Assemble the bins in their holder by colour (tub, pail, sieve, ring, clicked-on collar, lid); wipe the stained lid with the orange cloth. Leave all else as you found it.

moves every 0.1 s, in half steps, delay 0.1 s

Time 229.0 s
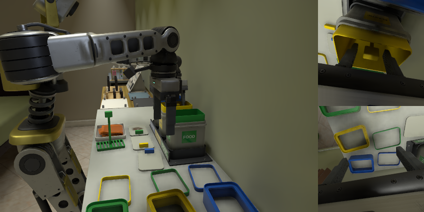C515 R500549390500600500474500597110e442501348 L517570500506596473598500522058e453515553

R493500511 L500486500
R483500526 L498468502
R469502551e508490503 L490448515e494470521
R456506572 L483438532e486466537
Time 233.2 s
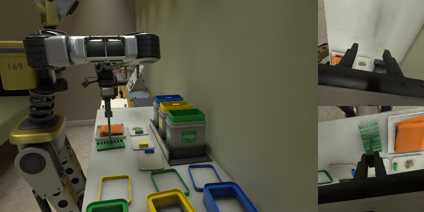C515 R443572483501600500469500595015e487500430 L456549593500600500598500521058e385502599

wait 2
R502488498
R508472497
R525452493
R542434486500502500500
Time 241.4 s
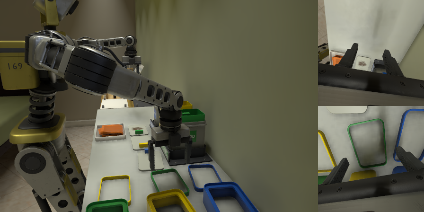C515 R506592412500600500595500530110e463509362 L456549593500600500598500521058e385502599

hold
hold
hold
R498514500
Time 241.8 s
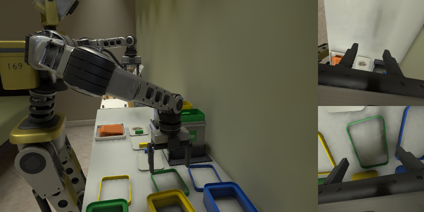C515 R506594412500600500596500527110e463509362 L456549593500600500598500521058e385502599

R496530500
R498548500
R500558500e514516516
R500550500
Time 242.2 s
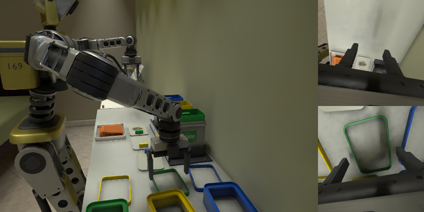C515 R505602412500600500596500528110e464511363 L456549593500600500598500521058e385502599

R500532502
R500516500
R500504500
hold
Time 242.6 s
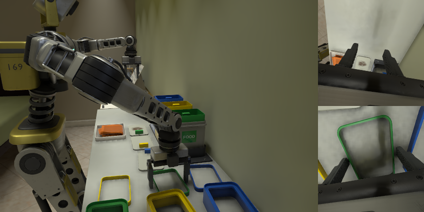C515 R505608412500600500596500528110e466514365 L456549593500600500598500521058e385502599

hold
R500500500500500500478
hold
hold
hold
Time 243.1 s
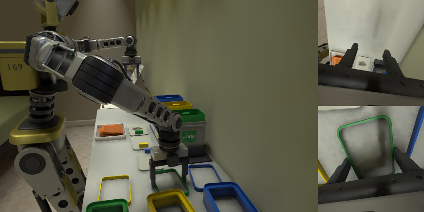C515 R505608412500600500596500528095e466514365 L456549593500600500598500521058e385502599

R500500500500500500492
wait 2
R500486500500498500500
R500472502500494500500
R503454506500482500500
R507440513500472500500
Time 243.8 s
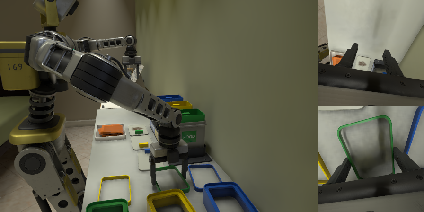C515 R505604412500600500595500532095e465513364 L456549593500600500598500521058e385502599

R510430519500466500500
R512428521500462502500
R516430524500462502500
R515432528500462500500
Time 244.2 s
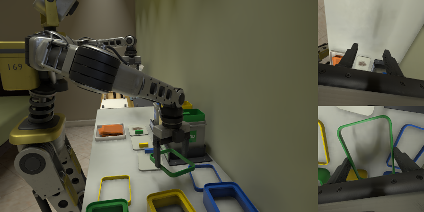C515 R508586417500600500581500559095e466507364 L456549593500600500598500521058e385502599

R515430530500462500500
R515432530500462500500e516474516
R517436534500464500500e522474520
R518440540500464500500e523478527
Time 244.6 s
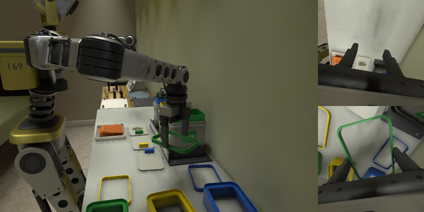C515 R511573423500600500563500577095e468503366 L456548593500600500598500521058e385502599

R519446548500462500500e527482533
R520452554500462500500e530482539
R520462562500464500500e533486548
R521470569500464500500e536488558
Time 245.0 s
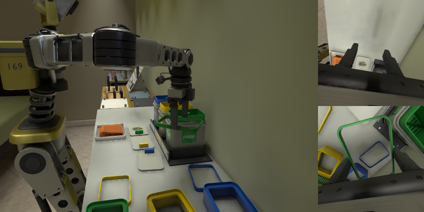C515 R516561436500600500536500593095e476498376 L456549593500600500598500521058e385502599

R521484571500462498500e534494560
R519494572500462498500e530496559
R519500572500462500500
R519504572500464500500
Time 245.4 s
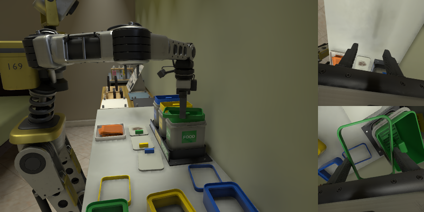C515 R521558452500600500507500600095e483497390 L456549593500600500598500521058e385502599

R517504572500464500500
R515504566500468498500
R511504547500476498500
R507504529500484500500 L500500500
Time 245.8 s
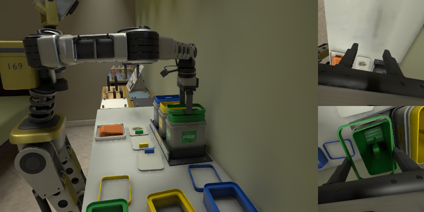C515 R524559465500600500485500599095e487498401 L456549593500600500598500521058e385502599

R505504513
hold
hold
hold
hold
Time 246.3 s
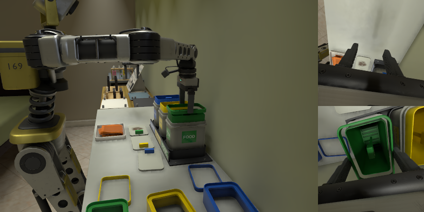C515 R524560467500600500480500598095e487499406 L456549593500600500598500521058e385502599

R500504500
R500512500
R500520500
R500522500
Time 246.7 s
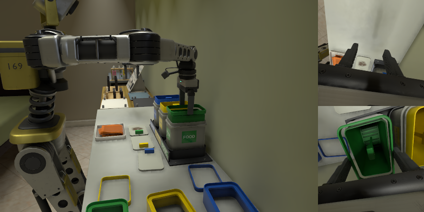C515 R524562467500600500480500598095e487499406 L456549593500600500598500521058e385502599

R500524500
R500524500
R500522500
R500518500
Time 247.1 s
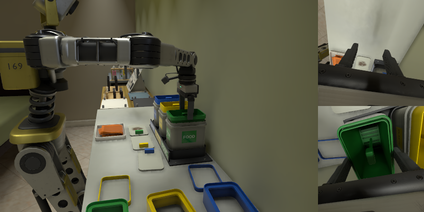C515 R524567467500600500480500598095e487502406 L456549593500600500598500521058e385502599

R500512500
hold
hold
R500500500500498500515
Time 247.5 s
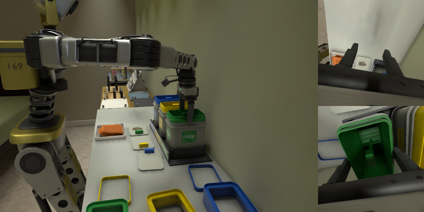C515 R524569467500600500480500598095e487503406 L456549593500600500598500521058e385502599

hold
hold
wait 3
R500486500500502500500
R498468500500504500500
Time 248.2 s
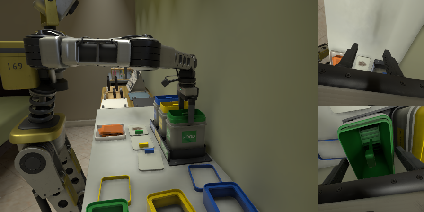C515 R524569467500600500479500598110e487502406 L456549593500600500598500521058e385502599

R480452498500516500500
R458446496500528500500
R437454491500534500500
R421468488500538500500
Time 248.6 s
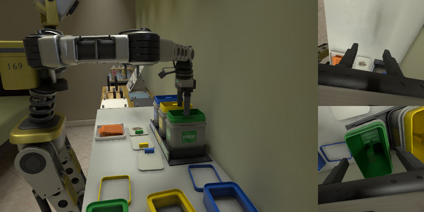C515 R518558466501600500494500600110e486497400 L456549593500600500598500521058e385502599

R413482485500538500500e488482461
R412494481500538502500e486482460
R417508469500538502500e484496456
R424518458500538502500e481508448
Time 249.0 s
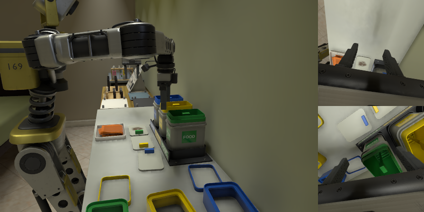C515 R501555463501600500520500598110e484494394 L456549593500600500598500521058e385502599

R433528447500538502500e476514439
R440536437500538502500e470512439
R449540434500538500500e465516434
R457540433500538500500
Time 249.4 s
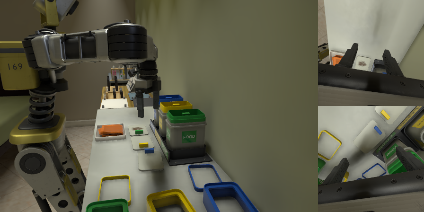C515 R486560452500600500547500588110e479496381 L456549593500600500598500521058e385502599

R461542430500538502500
R465546428500538502500
R467546428500538500500
R469548428500538500500
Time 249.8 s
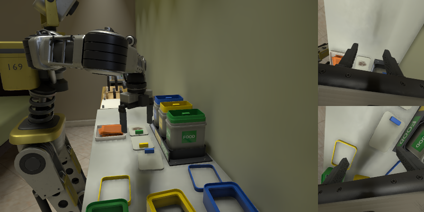C515 R477570437500600500571500571110e468501366 L456549593500600500598500521058e385502599

R471548429500538500500
R471548429500536500500
R471548429500536500500
R471546429500538500500
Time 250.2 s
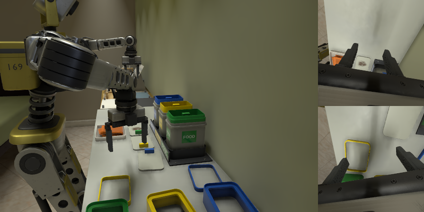C515 R470582419500600501590499544110e448506351 L456549593500600500598500521058e385502599

R471546431500536500500
R474542437498532500500
R483532454498524502500
R489522473500516500500
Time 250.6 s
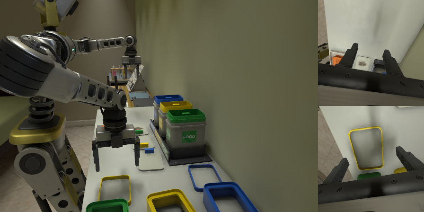C515 R464591404500600500598500520110e435505346 L456549593500600500598500521058e385502599

R495512487
R498502496
hold
hold
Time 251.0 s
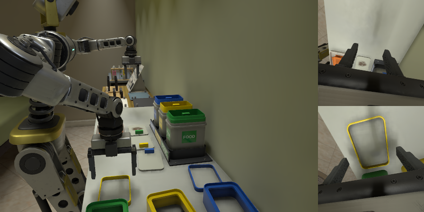C515 R463594402501600500599499515110e433504345 L456549593500600500598500521058e385502599

hold
hold
R500514500
R500532500
R498550500500500502500
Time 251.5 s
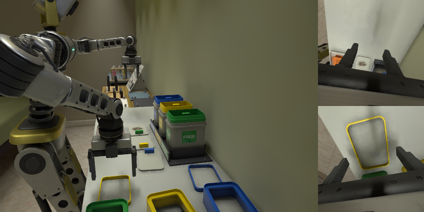C515 R463597402501600500599499515110e436505346 L456549593500600500598500521058e385502599

R498560500
R500550500
R500532500
R500516500
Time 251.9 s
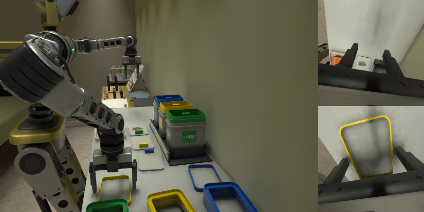C515 R463607402500600500599500515110e442508349 L456549593500600500598500521058e385502599

hold
hold
hold
R500498500500500500478
hold
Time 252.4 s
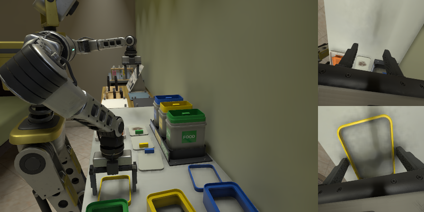C515 R463608402500600500599500515102e443509349 L456549593500600500598500521058e385502599

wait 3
R500500500500500500492
hold
hold
R502488504500498500500
R505472513500494500500
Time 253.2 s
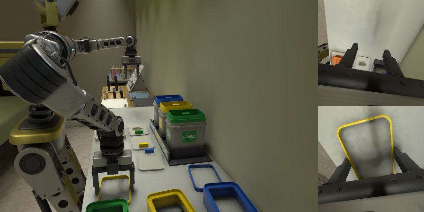C515 R463608402500600500599500515095e443508349 L456549593500600500598500521058e385502599

R511452531500482500500
R517438552500470500500
R521430565500464500500
R523426569500464500500e554490526
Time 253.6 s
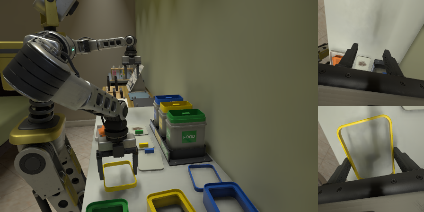C515 R466594412500600500594500535095e446508350 L456549593500600500598500521058e385502599

R525426571500464500500e563486535
R525428569500462500500
R525430571500462500500
R528432573500462500500
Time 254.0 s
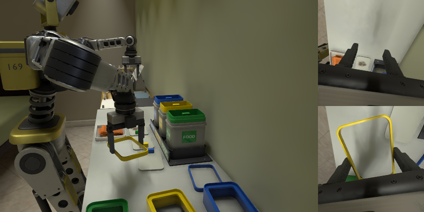C515 R472578428500600500580500560095e460504359 L456549593500600500598500521058e385502599

R532438576500462500500
R536444580500462500500
R540450583500464500500
R546456583502464500500
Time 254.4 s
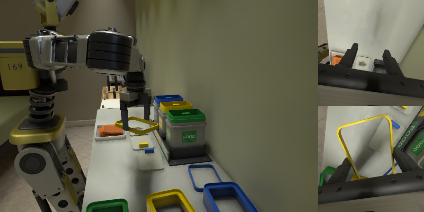C515 R480565445500600499559500580095e475499374 L456549593500600500598500521058e385502599

R550466584502462500500
R551474586500462500500e541480587
R553482586500464498500
R557488586502464498500
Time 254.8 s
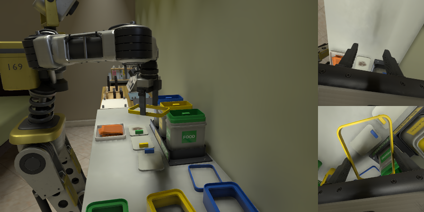C515 R489559462499600500537501593095e482496388 L456549593500600500598500521058e385502599

R559496585502462500500
R562502583500462500500
R562504583500462498500
R562506583500462498500
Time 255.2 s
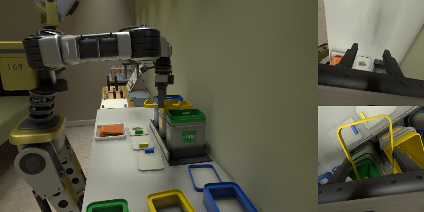C515 R503558481499600500509500600095e488497408 L456549593500600500598500521058e385502599

R560506581502464498500
R557506574502468498500
R543506553500476498500
R527506531500484498500
